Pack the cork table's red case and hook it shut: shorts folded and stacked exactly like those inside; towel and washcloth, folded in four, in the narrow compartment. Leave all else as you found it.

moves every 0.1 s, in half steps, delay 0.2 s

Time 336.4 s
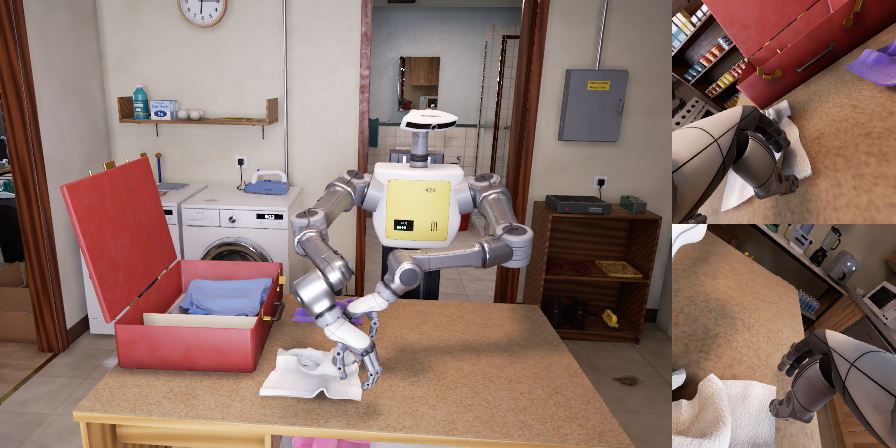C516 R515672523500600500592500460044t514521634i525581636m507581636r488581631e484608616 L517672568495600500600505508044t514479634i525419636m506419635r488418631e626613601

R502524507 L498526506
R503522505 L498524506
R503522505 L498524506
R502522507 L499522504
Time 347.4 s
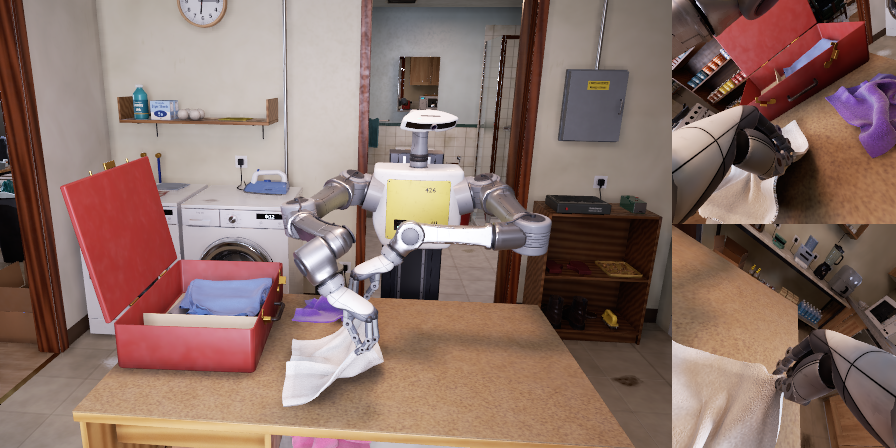C516 R516653527500600500594500467000t519551631i528563636m506560635r489555631e476599618 L521653587495600500600505508000t519448631i525440635m505442634r489450629e637605599

R510490507500498500500t504532480 L512492530499502498500t504468480
R508490508500498500500t504532480 L512492532499504498500t504468480r500501500
R508490508500498500500t504532480 L512492532t504468480
R509492507500496500500t504532480 L511492534501504498500t504468480
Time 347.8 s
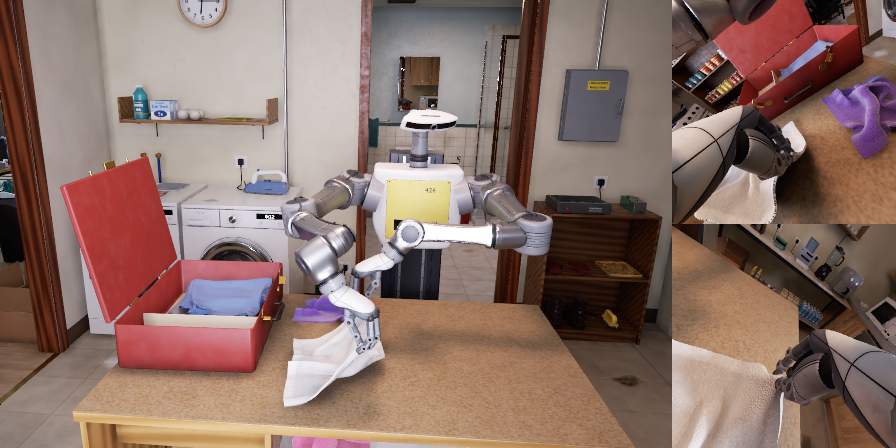C516 R517652527500600500595500468000t519551631i528563636m506560635r489555631e477599618 L523652591496600500600504507000t519448631i525440635m505442634r489449629e638604599

R510492507t504532480 L511494534t504468480r500499500
R510492507t504532480 L512492532501502496500t504468480
R508490508499498502500t504532480 L512492532501502496500t504468480
R508490508t504532480 L510492532501504498500t504468480r500501500
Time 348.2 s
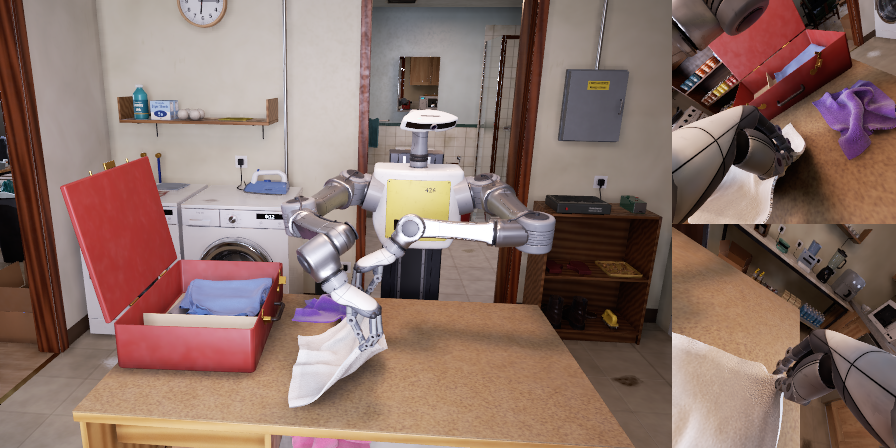C516 R519651528500600500595500470000t519551631i528563636m506560635r489555631e476598618 L525651598497600500600503505000t519448631i525440635m505442634r489450629e640603599

R510490509500496500500t504532480 L512494532501504498500t504468480
R510492507t504532480 L512494532t504468480
R510492507500496500500t504532480 L512492532501502498500t504468480r500499500
R508492508t504532480 L510492530501504498500t504468480
